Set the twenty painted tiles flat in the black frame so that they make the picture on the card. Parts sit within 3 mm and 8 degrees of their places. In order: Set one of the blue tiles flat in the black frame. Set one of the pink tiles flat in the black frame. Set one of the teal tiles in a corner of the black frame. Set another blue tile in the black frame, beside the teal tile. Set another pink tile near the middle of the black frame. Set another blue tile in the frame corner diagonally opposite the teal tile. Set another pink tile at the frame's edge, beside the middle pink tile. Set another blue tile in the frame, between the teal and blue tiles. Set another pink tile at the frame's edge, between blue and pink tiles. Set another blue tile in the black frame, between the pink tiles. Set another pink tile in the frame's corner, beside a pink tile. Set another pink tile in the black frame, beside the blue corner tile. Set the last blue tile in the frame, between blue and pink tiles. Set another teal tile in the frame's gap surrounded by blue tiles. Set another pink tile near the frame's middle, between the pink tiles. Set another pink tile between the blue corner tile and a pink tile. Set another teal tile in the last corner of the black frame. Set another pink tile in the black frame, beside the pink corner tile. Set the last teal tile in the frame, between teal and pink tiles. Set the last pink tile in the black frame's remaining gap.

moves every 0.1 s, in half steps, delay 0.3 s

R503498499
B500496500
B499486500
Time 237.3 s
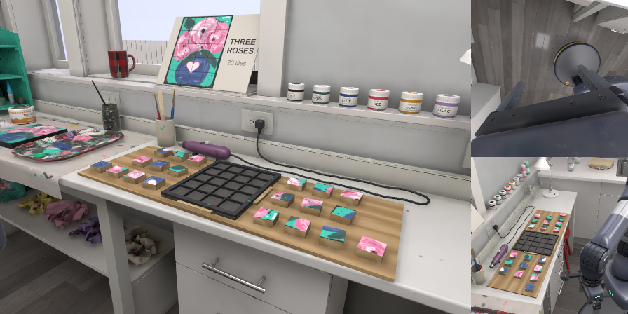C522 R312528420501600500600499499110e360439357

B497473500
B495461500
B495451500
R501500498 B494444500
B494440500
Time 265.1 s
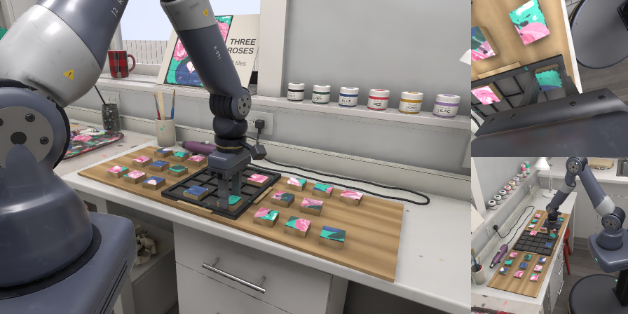C522 R497593405500600500449500414044e471458376

R501500498500500500515
R501500498500500500512
hold
hold
R500492500
R498476499
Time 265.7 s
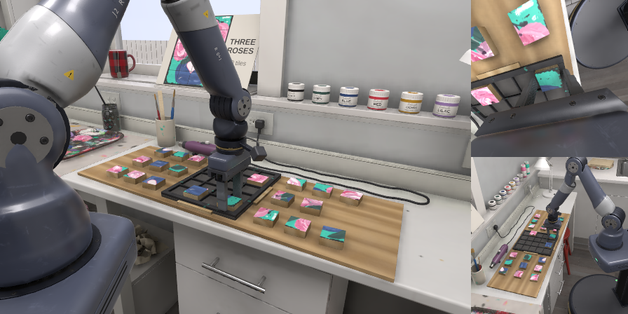C522 R497593405500600500449500414056e471458377

R512468492500498500500
R534474478
R562482464500496500500
R589488448498494499500
R604494439498494499500
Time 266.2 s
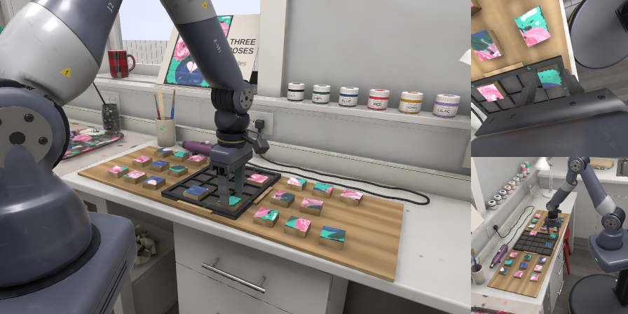C522 R500588403500600500450500414056e471456373

R609496437500494500500
R609500437500494500500
R607504436498494499500
R598506443499494497500
R583508451499494497500
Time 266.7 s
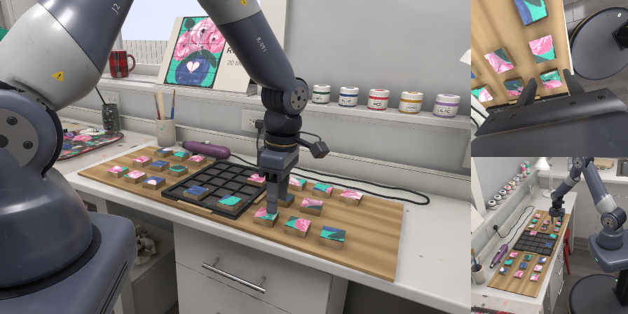C522 R528586387499600501455500411056e484459362

R560508463
R533504480500498500500
R515502491
hold
hold
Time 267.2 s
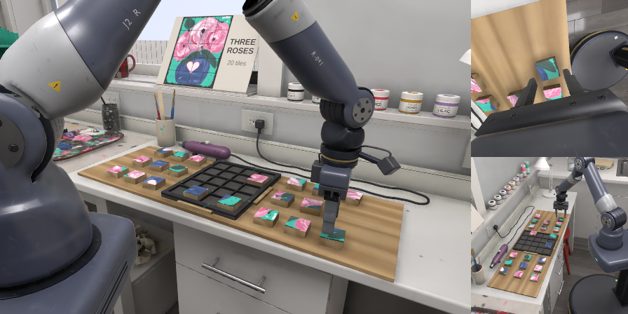C522 R547588375500600500458500409056e494465356

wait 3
R500498500
R500500500
R497510501
R497520501
R497526501
R497526501
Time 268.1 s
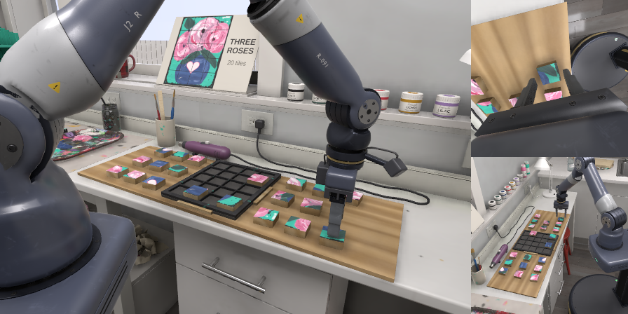C522 R548589375500600500459500409056e495466356

R498518499
R500508500500502500460
R500502500501502498460
R498498499501500498460
R498498499500498500460
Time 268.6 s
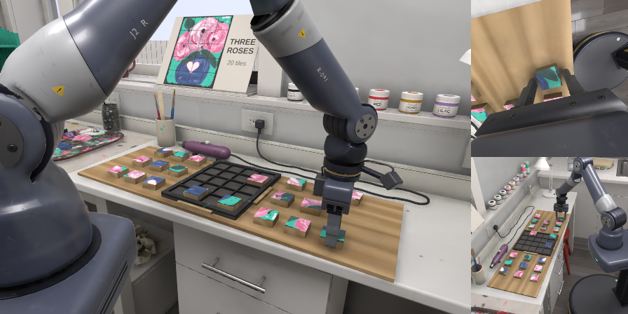C522 R548595375500600500458500409055e498470357

R498496499500500500490
R498480499500500500490
R495462502500496500490
R478460519498482499500
R457466538498462499500
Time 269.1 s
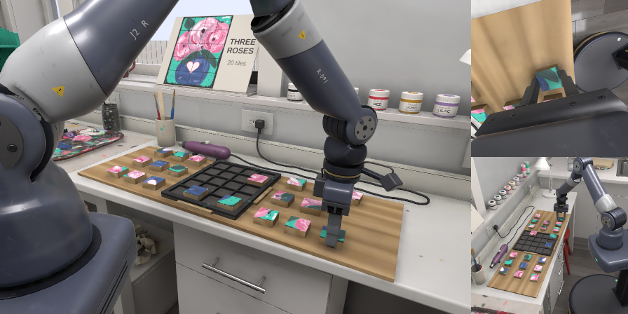C522 R548595375500600500458500409044e497469357

R432476559500438500500
R413484577499420502500
R404492584499412502500
R404498584500412500500
R403502586500412500500
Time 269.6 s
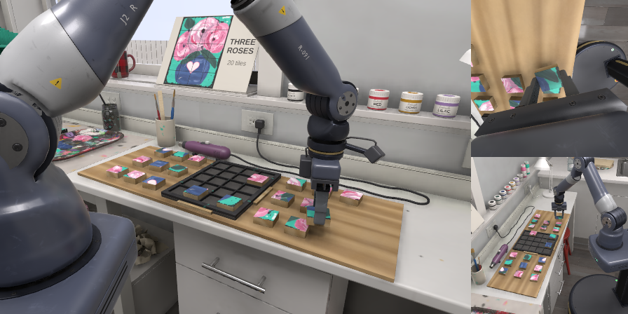C522 R536586385500600500494500400044e486461362

R406506583500414500500
R418508571502424501500
R436508555501440503500
R460506537501462503500
R478506519500480500500
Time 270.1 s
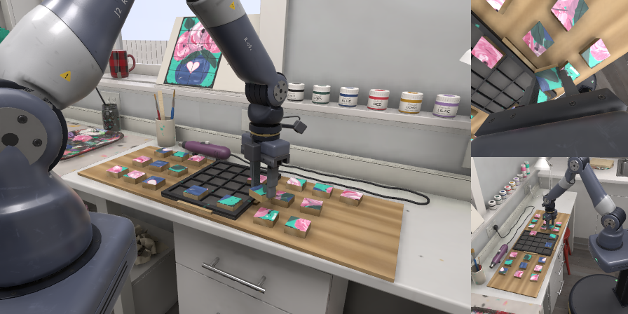C522 R513586407501600499565499424044e476459373

R490510507500492500500
R497516501
R501514498
R501508498
hold
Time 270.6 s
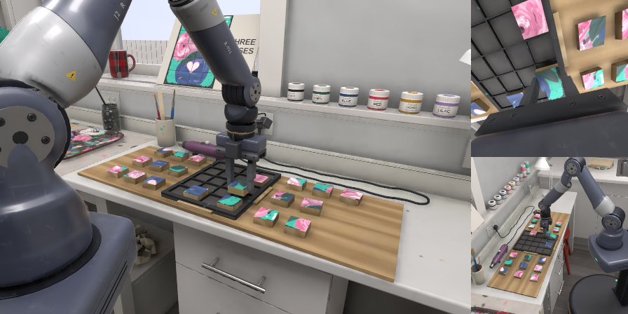C522 R502588416500600499586500450044e471460379

R500500500
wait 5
R500500500
R502504501
R500506500
R500508500
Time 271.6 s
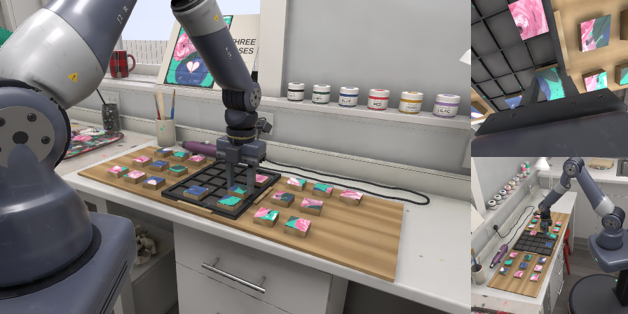C522 R503591416500600500586500449044e472461380

R500510500
R500510500
hold
hold
hold
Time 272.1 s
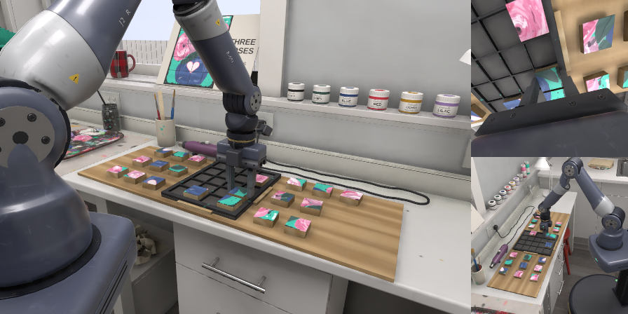C522 R503593416500600500586500449044e473463381

hold
R499500497500500500515
R499500497500500500512
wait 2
R500490500
R500476500
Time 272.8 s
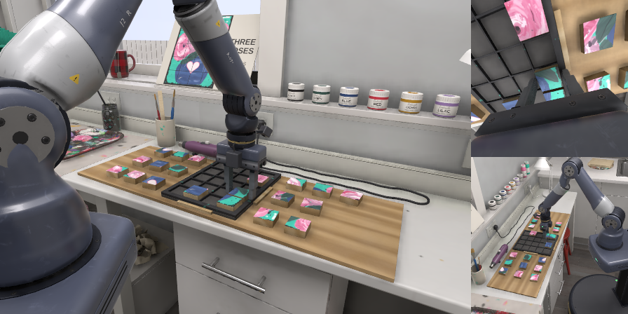C522 R503594416500600500586500449056e474463382

R512470497
R535472489501498498500
R565480481500494500500
R595488474500492500500
R611494471500492500500
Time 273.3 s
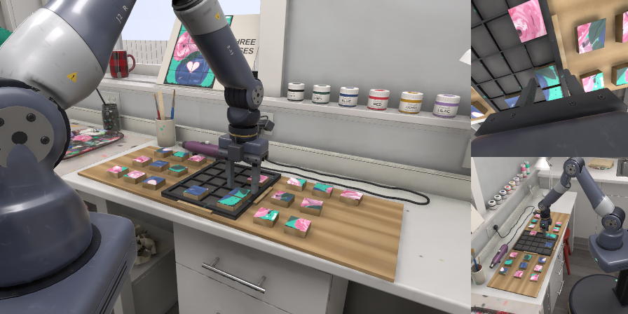C522 R505589416500600500586500449056e472461380

R616498471500492500500
R604504472500494500500
R589508476501494498500
R562508484
R535504491499498497500
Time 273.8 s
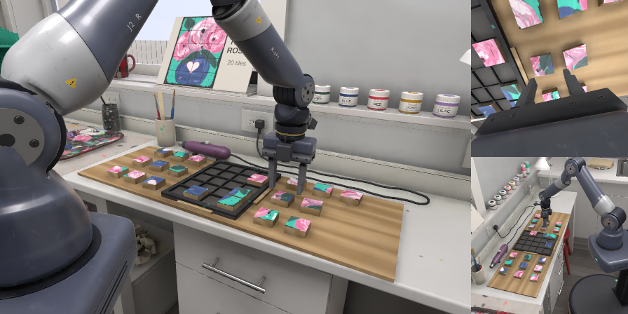C522 R532587408499600500590501456056e484465374

R516502494
R505500498
R500500500500500500500
hold
hold
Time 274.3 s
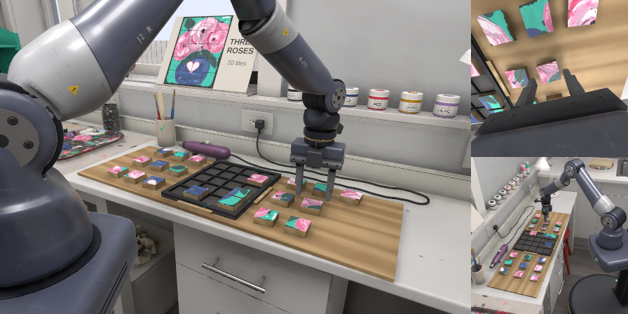C522 R545589405500600500591500458056e492472372

R498498499
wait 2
R497510501
R497522501
R497526501
R500524500
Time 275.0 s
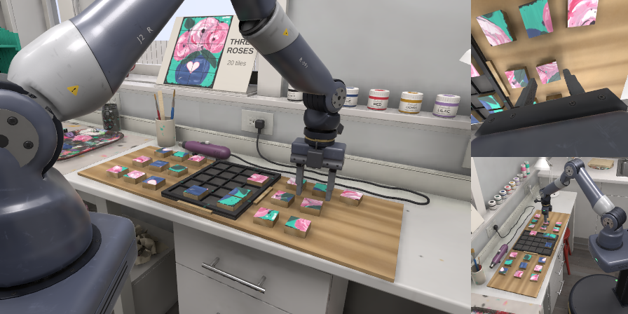C522 R545589405500600500591500458056e493472372

R500518500
R498508499500500500460
R498502499500500500460
R498500499500500500460
R500498500500500500460
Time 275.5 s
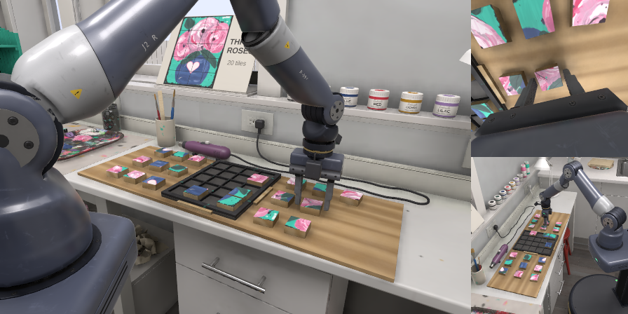C522 R545595406500600500591500458056e495476373

R500496500500500500490
R498480499500500500490
R496462500500500500490
R478458510
R455466524500502500500
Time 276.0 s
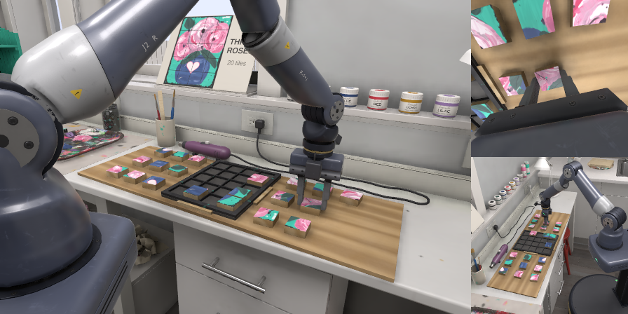C522 R545595406500600500591500458044e495476373

R430474539500504500500
R410484550500504500500
R401492555500504500500
R400496556502506501500
R403498555502506501500
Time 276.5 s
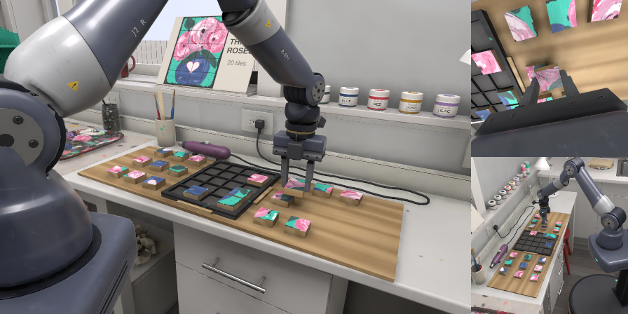C522 R533586412500600500590500456044e487468374

R401500555
R400504556502504501500
R404506554501506503500
R416508546499504502500
R433508538500502500500
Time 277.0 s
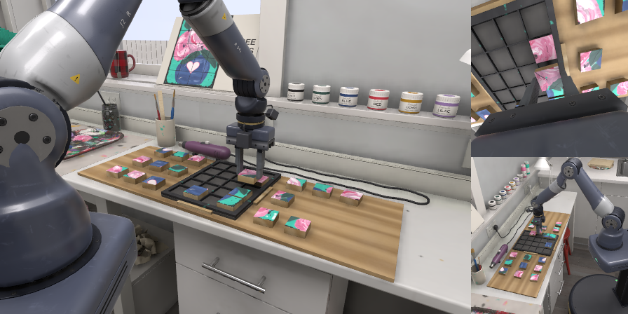C522 R506585428501600500588499453044e473463383

R456504524502502501500
R478504510
R492508503
R497514501
R500514500
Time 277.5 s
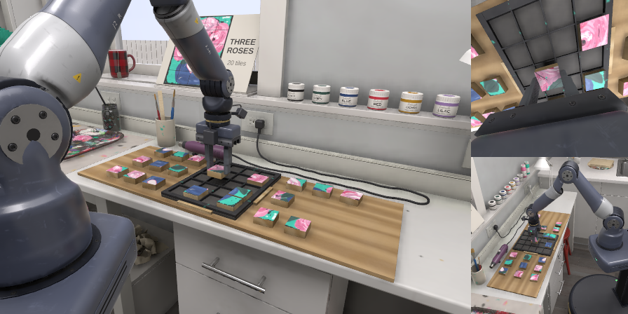C522 R488588439500600500586500450044e462464390

R501510498
hold
hold
hold
hold
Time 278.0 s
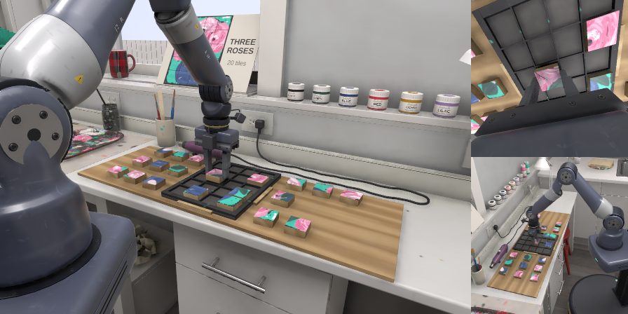C522 R488591439500600500586500450044e463466392

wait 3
R503500499
R503504499
R500508500
R500508500
R501508498
R501508498
R499506497
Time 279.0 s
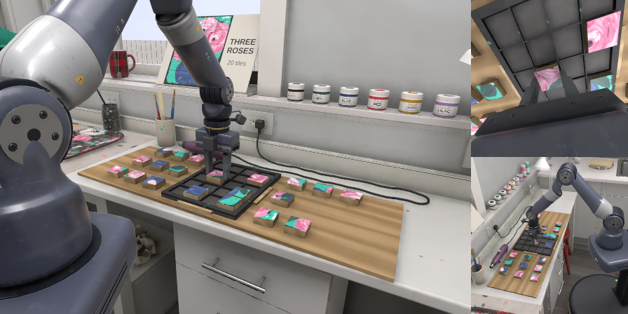C522 R488592439500600500586500450044e463467393

hold
hold
R498500499500502500514
R498500499500502500512
hold
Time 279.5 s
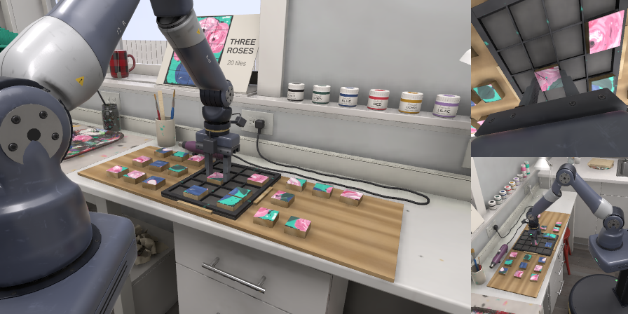C522 R488593439500600500586500450044e464468393

hold
R501490498
R501476498
R489468504
R472472514
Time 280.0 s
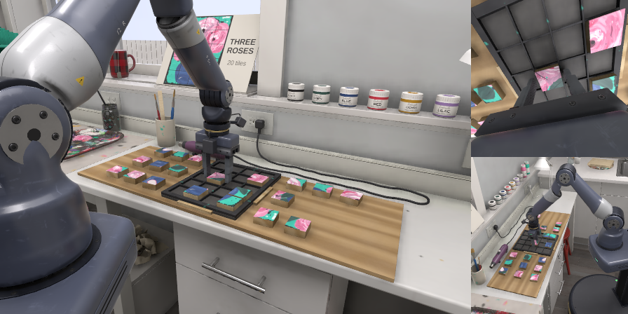C522 R488593439500600500586500449058e463467393

R450480528500502500500
R429488541500504500500
R418494547
R413500547500502500500
R421504544499504502500
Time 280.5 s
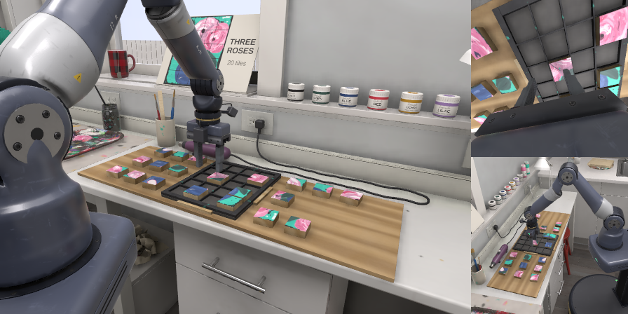C522 R478587445500600500585500448056e456464393

R434508536
R451508526502502501500
R472504514
R489502506
hold
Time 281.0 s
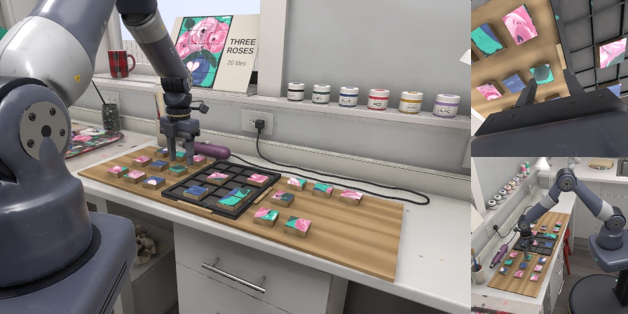C522 R459588456500600500584499445056e446468400

hold
hold
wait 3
R501508498
R501520498
R501526498
